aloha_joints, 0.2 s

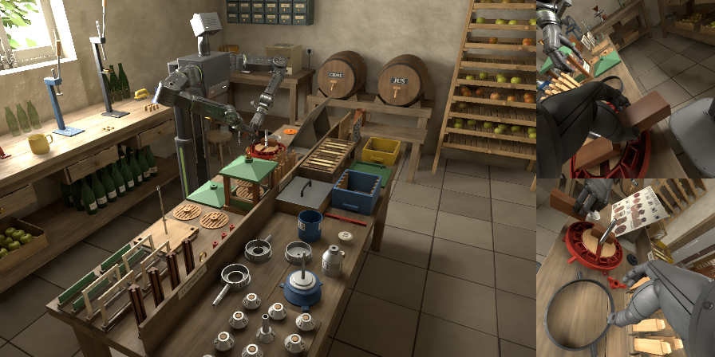R joints 97 71 -122 118 95 -31 -24, 428 -223 179, 0 0 -100, 47 88 0, 57, tips 13 4 105, 20 74 106, 5 74 105, -8 34 55, -18 33 50. L joints 86 39 -122 121 85 -26 -7, 319 34 131, -20 -1 -98, -8 100 1, 31, tips 13 -16 104, 20 -59 105, 5 -59 105, -8 -36 47, -18 -35 43. Torso joints 837. Base. Camera 1314 -1721 907, -40 78 -47, 89 45 -2
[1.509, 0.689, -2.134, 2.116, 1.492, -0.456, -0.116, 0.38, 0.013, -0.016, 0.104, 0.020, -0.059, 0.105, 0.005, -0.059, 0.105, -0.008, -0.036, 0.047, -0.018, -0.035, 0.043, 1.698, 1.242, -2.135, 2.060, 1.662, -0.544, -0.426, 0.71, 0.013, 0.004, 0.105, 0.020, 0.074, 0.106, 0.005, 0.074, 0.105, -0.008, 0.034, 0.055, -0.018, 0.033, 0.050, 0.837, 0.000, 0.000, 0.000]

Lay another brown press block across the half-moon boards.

[1.483, 0.451, -2.055, 1.954, 1.609, -0.486, -0.151, 0.20, 0.015, -0.039, 0.098, 0.019, -0.047, 0.102, 0.005, -0.049, 0.102, -0.008, -0.035, 0.047, -0.018, -0.035, 0.043, 1.698, 1.243, -2.135, 2.061, 1.662, -0.544, -0.427, 0.72, 0.013, 0.005, 0.105, 0.020, 0.074, 0.106, 0.005, 0.074, 0.105, -0.008, 0.034, 0.055, -0.018, 0.033, 0.050, 0.837, 0.000, 0.000, 0.000]
